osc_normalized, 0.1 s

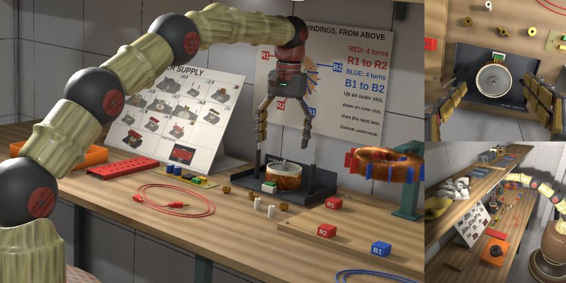R 817 -34 137, 0 -1 -100, -22 98 -1, 105. Base. Camera -681 -995 585, 76 60 -25, 63 -77 6

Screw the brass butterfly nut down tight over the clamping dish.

[-0.130, -0.003, -0.040, -0.001, -0.001, 0.257, 0.00, 0.000, 0.000, 0.000]
